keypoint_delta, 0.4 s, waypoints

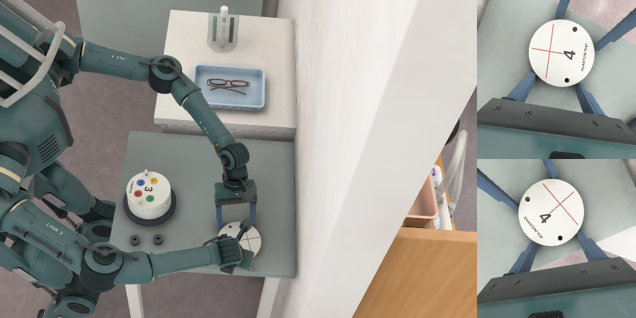R 88 1511 792, 12 91 40, 96 -1 -27, 80. L 94 1511 906, 7 91 -41, -99 1 -15, 80. Base. Camera 2347, 5 80 60, 100 -7 0

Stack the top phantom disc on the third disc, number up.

R491478511505499501497499504 L491478497506498500497498499 B500500500
